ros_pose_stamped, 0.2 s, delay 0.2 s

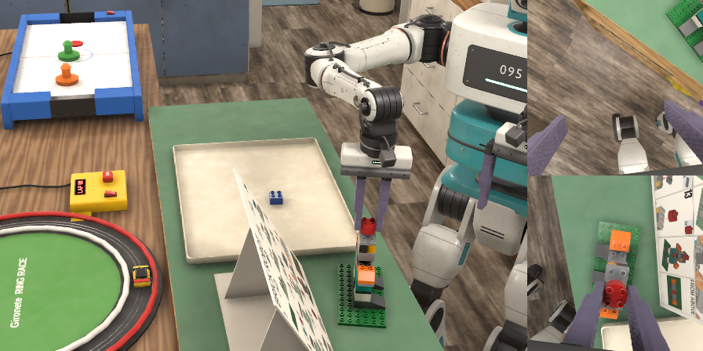R 526 -97 185, 0 0 -100, 54 -84 0, 30. L 414 151 253, 0 0 -100, 0 -100 0, 128. Base. Camera 1664 483 1042, -69 -51 -51, -60 80 2
right_pose: {position: {x: 0.5256, y: -0.0974, z: 0.1854}, orientation: {x: 0.960, y: 0.280, z: 0.001, w: 0.001}}
right_gripper: {position: 0.0297}
left_pose: {position: {x: 0.4139, y: 0.1513, z: 0.2527}, orientation: {x: 1.000, y: 0.001, z: 0.000, w: 0.000}}
left_gripper: {position: 0.1280}
base: {forward: 0.0000, left: 0.0000, turn_left: 0.000}

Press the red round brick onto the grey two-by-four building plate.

right_pose: {position: {x: 0.5256, y: -0.0973, z: 0.1770}, orientation: {x: 0.960, y: 0.280, z: 0.001, w: 0.001}}
right_gripper: {position: 0.0000}
